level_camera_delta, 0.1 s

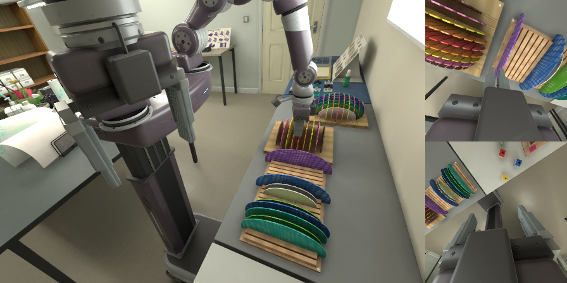R -94 137 190, 0 100 0, -75 0 -66, 94. L 271 443 632, 1 100 1, -27 1 -96, 10. Base. Camera 613, -8 58 81, 99 13 0

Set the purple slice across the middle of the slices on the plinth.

R500500500500500500500 L501518474499520501500 B500500500
